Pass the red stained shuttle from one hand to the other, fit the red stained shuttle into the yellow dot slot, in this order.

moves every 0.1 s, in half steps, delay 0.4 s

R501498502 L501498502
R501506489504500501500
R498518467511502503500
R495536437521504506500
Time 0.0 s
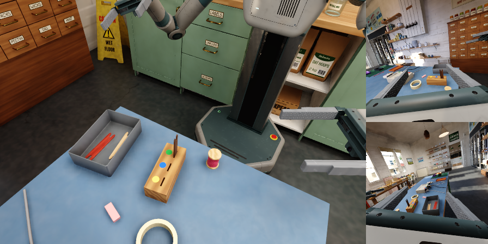C546 R450576429487507401410541515128e492629548 L557585319400507502502503600128e682613371

R492552411530506508460
R490564392536508508460
R488570385540508509460
R489570382541508511460
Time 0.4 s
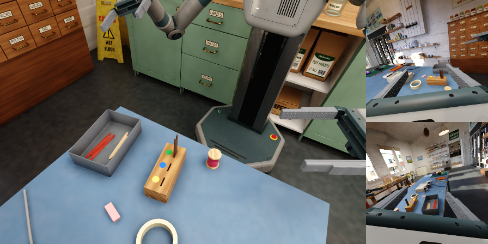C546 R449578426486511402410539517128e490629547 L557585319400507502502503600128e682613371

R488570383543508510480
R489570382543508510500
R489570382543508510500
R489572382543508510500
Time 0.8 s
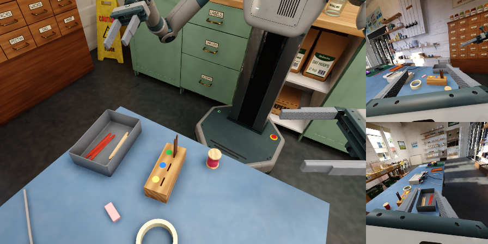C546 R447590405481532407409529529048e478626528 L557586319400507502502503600128e682613371

R488574385544508508500
R485576389547506505500
R484580398548506500500
R483578409547504496500e501450360
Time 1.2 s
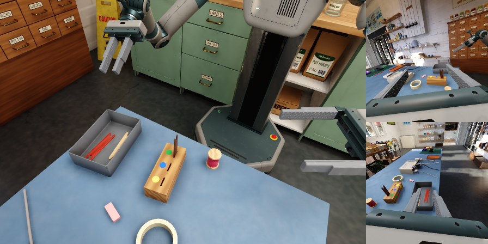C546 R445602385474552418409516539039e471622504 L557586319400507502502503600128e682613371

R483578424545502491500e502444374
R487564443540500488500e493440402
R489550464530500489500e486444431
R492530481520500492500e488458460
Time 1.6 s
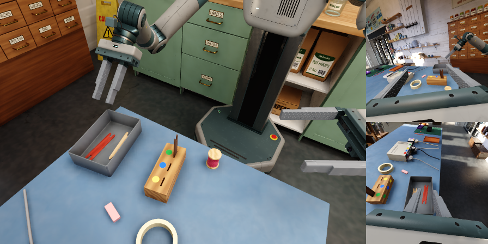C546 R442614369471569434410505544039e470617486 L557586319400507502502503600128e682613371

R496516493
R499506498
hold
hold
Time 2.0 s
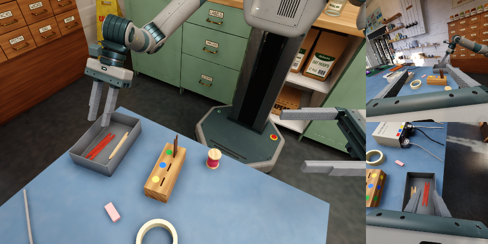C546 R440625359475583450411500545039e469608469 L557586319400507502502503600128e682613371

hold
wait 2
R499496504
hold
R499496504
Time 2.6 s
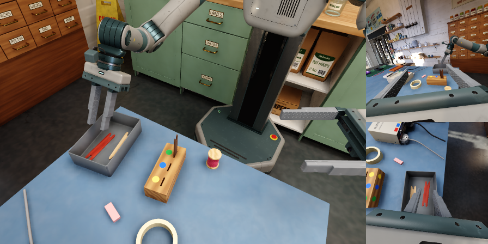C546 R439626359477585453411500545039e468605466 L557586319400507502502503600128e682613371

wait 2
R498514501500500500495
R497532497
R496556493
R495568489
R495576489
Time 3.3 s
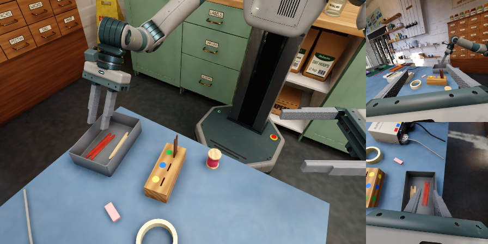C546 R439626359477585453411500545037e468605467 L557586319400507502502503600128e682613371

R495572491
R496558495
R498542499
R498524501
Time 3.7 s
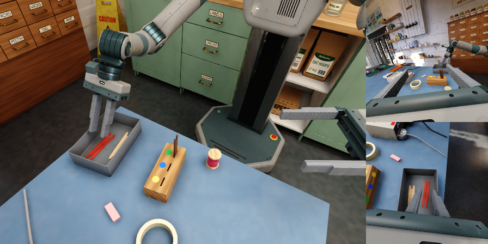C546 R438637357477585453411500545034e470608467 L557586319400507502502503600128e682613371

hold
hold
R501498502500500500466
hold
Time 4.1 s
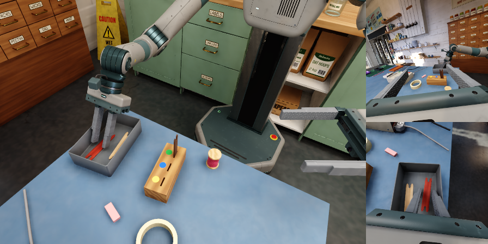C546 R438645356477585453411500545034e472610468 L557586319400507502502503600128e682613371

hold
hold
hold
hold
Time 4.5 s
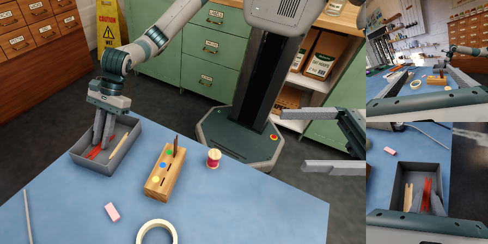C546 R438646356477585453411500545024e472610468 L557586319400507502502503600128e682613371

R501476504496500501500 L497494505499502498500
R502448506491500505500 L493492506499502496500
R505410509483498507500e489500518 L490488509498504494500
R511388509479496506500 L486486510498504492500
R526380505471490502500 L483482513497506489500
R539388497466482500500 L479480515498506486460
R552408491463476496500 L477478515497508484460
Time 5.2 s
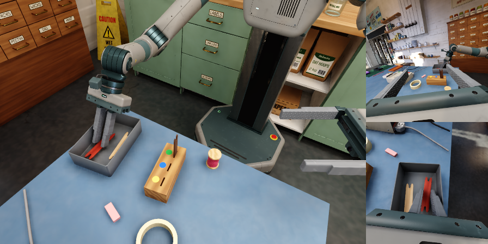C546 R438643356476584452411500545024e471610469 L557585319400508503503503600128e682612370

R559428486462472493500 L476476516497508484460
R562444483464470490500 L474474516497510484460
R562454483465468490500 L472474519497510484475
R564460483465466490500 L472474519497510482500
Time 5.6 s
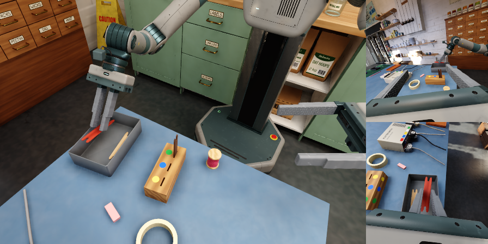C546 R441624357476576439409504540024e469611474 L554583321401514506506504600111e681608366

R566464482465466490500 L472474519497510482500
R566466484467466487500e517524516 L474472518497508482500
R564466485467466487500 L474474518497508484500
R564466485467466487500 L474474518497510484500
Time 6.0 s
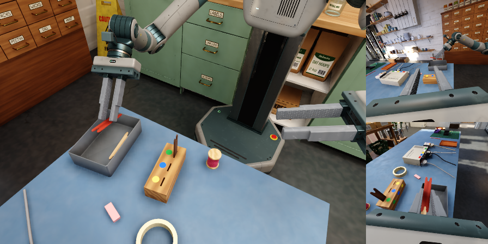C546 R451614354491562422404515523024e469614480 L549579323403523511512505599046e677602360

R565466487467466487500 L474474518497510484500
R565466487467468487500 L474474518497510482500
R565464489467468487500 L474474518497510482500
R564464489467468489500 L474472518495510483500
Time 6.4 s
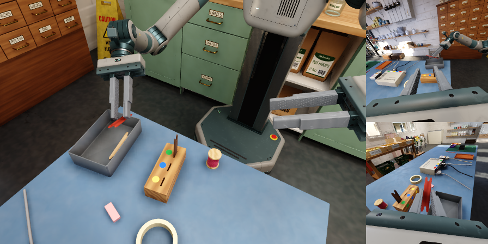C546 R462609351511546412403523500024e471617483 L545575326407532515517505598046e672595353

R564464491465466490500 L474472518495510483500
R564466491465466490500 L476472518497508482500
R564466491467466487500 L476472518497508484500
R565464493467468487500 L474474518497508484500
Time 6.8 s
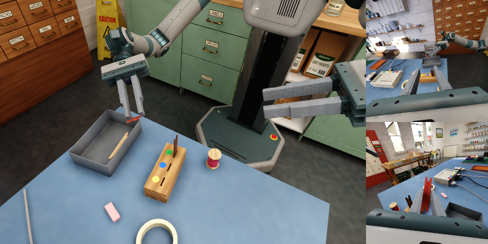C546 R473603348531528409407528477024e474620483 L540571329411542520524504597046e665588348

R565464493467468487500 L474476518497510484500
R563464495467468489500 L472478519497510482500
R561466496467466489500 L470480519497510482500
R561466496467466489500 L468484520497510482500
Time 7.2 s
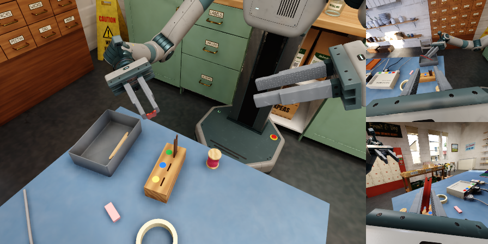C546 R485597346552505415417527451024e481624476 L535566332418551524530503595046e654579342

R561466496467466489500 L468488520497508484500
R562466498467466489500 L468496520496508487500
R562466498467468489500 L468504520497506489500
R558466499469468488500 L472510517
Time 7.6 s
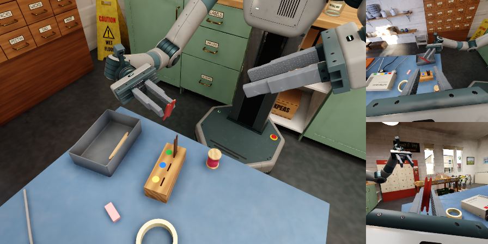C546 R494592345565489425428522434024e486624469 L531563334424559527535502594046e647573340

R554468500470470490500 L477514513499502496500
R546474501476474490500 L486512510
R536480502481480493500 L492510507
R521486502 L495506506
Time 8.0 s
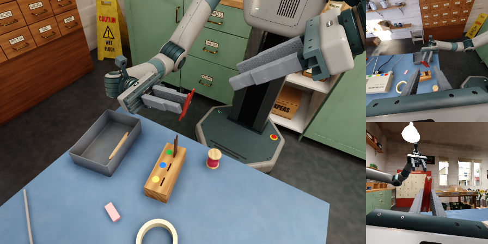C546 R506587344578469445445511417024e494620454 L525563337431566530540500592046e637568339

L495504506
R503496503498498501500
hold
hold
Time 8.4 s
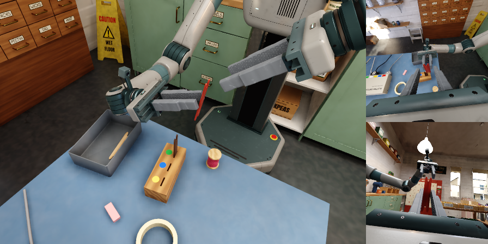C546 R512583343582459460457502410024e497615446 L523565339432567530541500591046e635568339

hold
hold
hold
L499496504
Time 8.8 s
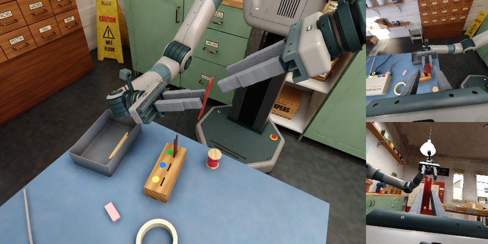C546 R513582343583458463460500408024e497614444 L522566339432567530541500591046e635569339

L500496506
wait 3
L490508507500500500494
L478520511
L465532517501500502500
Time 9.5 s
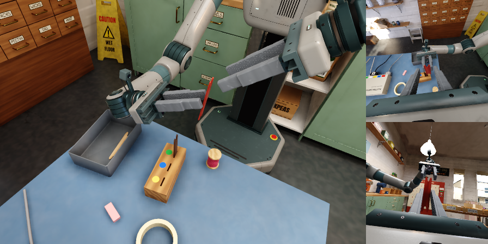C546 R514582343583458463460500408024e497613444 L522566339432567530541500591046e635569339

L460536520501500504500
L462534520
L469528516501498504500
L481518512
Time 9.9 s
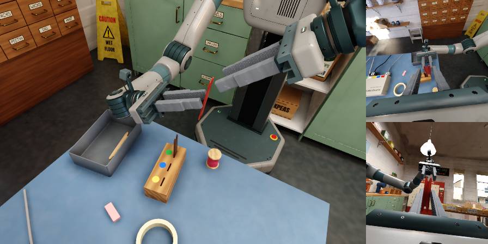C546 R514582343583458463460500408024e497614444 L519568340432566530541500591040e633570340

L490508507
hold
L501500502500500500460
L501498502
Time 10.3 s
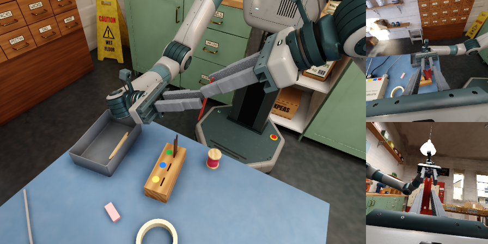C546 R513582343583458463460500408024e497614444 L514574343430565531540500592040e631575341

hold
L501498502
hold
hold
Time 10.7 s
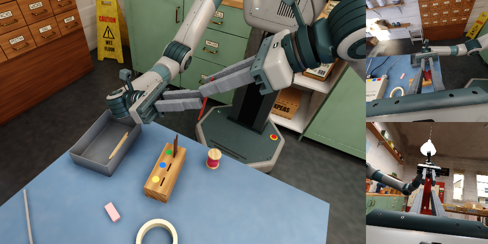C546 R513582343583458463460500409024e497614444 L513574343430565531540500592024e630575342

R501498504498500501522
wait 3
R490496507
R470498517
R442498528 L493502496
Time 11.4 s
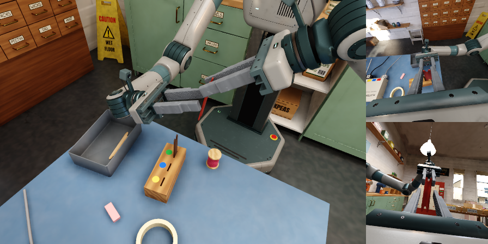C546 R514582343583458463460500409046e497614444 L513574343430565531540500592024e630575342

R414500541 L479510485499498496500
R395500548 L459520468498496494500
R388500553 L441532451495494491500
R398500550 L427540438495492491500
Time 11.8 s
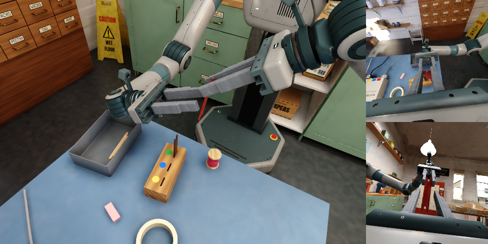C546 R512582344583458464460500409046e496613444 L513574343430565531540500592024e630575342

R418500539 L420546430495490489500
R446498529 L420552430495490489500
R474496516 L425562433493490490500
R490496509500500500500 L440574445494492493500
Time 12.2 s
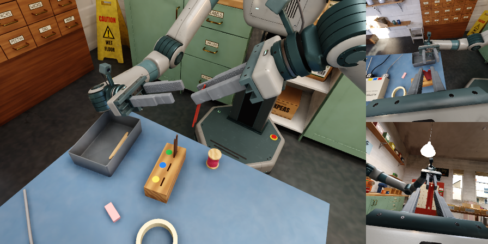C546 R496583351583458463460500409046e487609447 L508577338431567530539499592024e625573342

L457586461494492495500
L476592476
L490596488
L497586497e493534512
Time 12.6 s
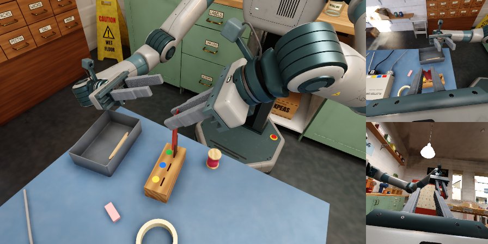C546 R485583356583458464460500409046e481604448 L494586327435571525535499594024e610569345

L500566500
L502542501
L502522501500500500500
L503510503
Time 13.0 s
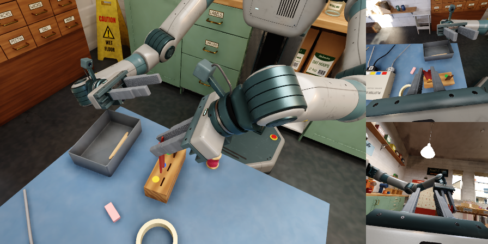C546 R484583356583458463459500409046e481604448 L488601321436573522532500595024e604573348

hold
hold
L502498501
L502498501
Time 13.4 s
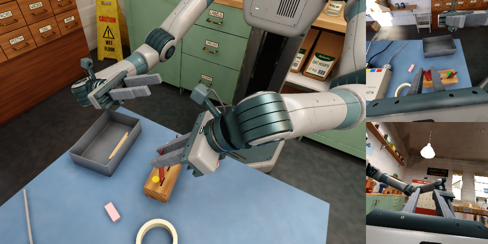C546 R484583356583458463460500409046e481604448 L488611321435573521532500595024e604577349

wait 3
R505498503
hold
L504498501
R505496503
hold
hold
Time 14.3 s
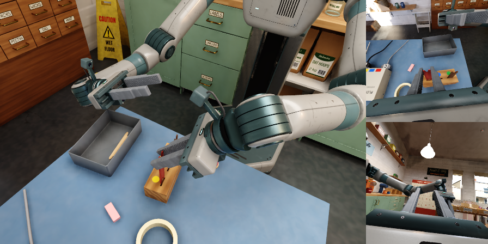C546 R484583356583458463460500409046e481604448 L488611321436573522532500595024e604577349

hold
L501502504
L501508504
L501512504
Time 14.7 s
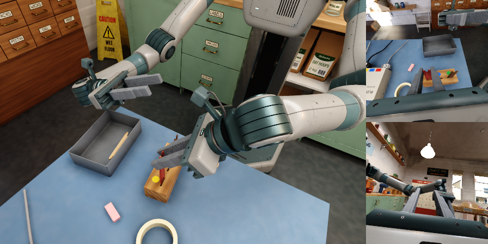C546 R485583356583458463460500409046e481604448 L488611321436573522532500595024e604577349

L502516501
L502524501
L502532501
L502536501
L502536501
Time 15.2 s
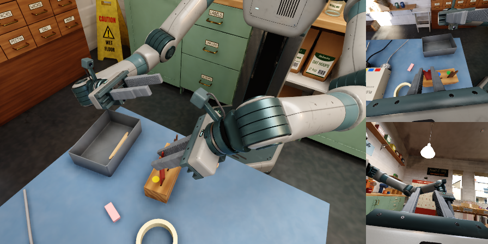C546 R485583356583458463460500409046e481604448 L488613321436573522532500595024e604578349

L502532501
L502526501
L501516502
hold
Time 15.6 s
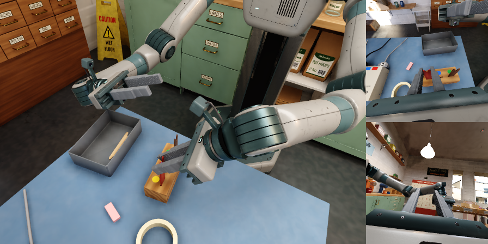C546 R485583356583458463460500409046e481604448 L488618321436573522532500595024e604580350

hold
hold
L502502501500500500520
hold
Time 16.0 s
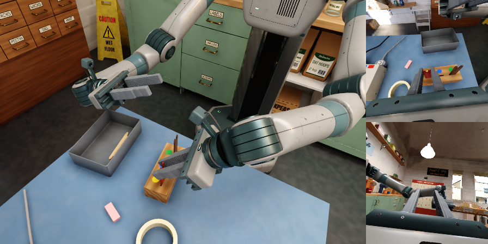C546 R485583356583458463460500409046e481604448 L488623321435573522532500595024e604582351

hold
hold
L503492503
L507478502
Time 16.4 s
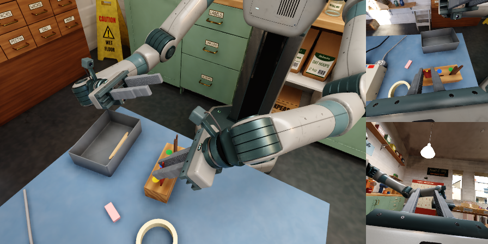C546 R485583356583458463460500409046e481604448 L488623321435573522532500595025e604582351

L514456498
L521426494
L529404491
L533390492
